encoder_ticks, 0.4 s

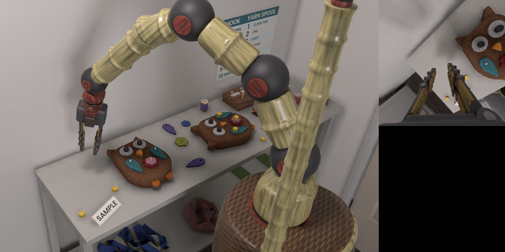R joints -9 31 22 84 0 34 -118, 701 109 139, 15 3 -99, -79 -60 -14, 33. Torso joints 249. Base. Camera -203 863 1085, 45 -67 -59, -80 -59 7
1945,2400,2303,3001,2053,2432,701,33,249,0,0,2048

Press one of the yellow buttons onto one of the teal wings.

1867,2290,2363,3126,2043,2254,908,33,249,0,0,2048
